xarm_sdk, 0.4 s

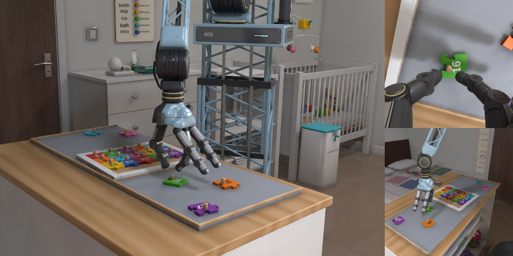R 771 14 69, 0 0 -100, 25 97 0, 22, tips 0 -24 176, 30 124 157, 0 21 178, -30 122 159. Base. Camera 1973 451 480, -93 -29 -24, -30 95 1
arm.set_servo_cartesian([770.5, 13.8, 69.0, -179.8, -0.1, 165.5])
arm.set_gripper_position(124)
arm.move_thumb(0.0, -23.9, 175.9)
arm.move_index(30.3, 124.3, 157.0)
arm.move_middle(0.0, 21.5, 178.2)
arm.move_ring(-30.3, 122.4, 159.1)
base.move(0.0, 0.0, 0.0)

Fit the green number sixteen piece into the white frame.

arm.set_servo_cartesian([770.8, 13.9, 50.4, -179.8, 0.0, 165.4])
arm.set_gripper_position(126)
arm.move_thumb(0.0, -24.4, 175.8)
arm.move_index(30.3, 124.4, 156.9)
arm.move_middle(0.0, 21.2, 178.1)
arm.move_ring(-30.3, 124.6, 156.8)
base.move(0.1, 0.0, 0.0)
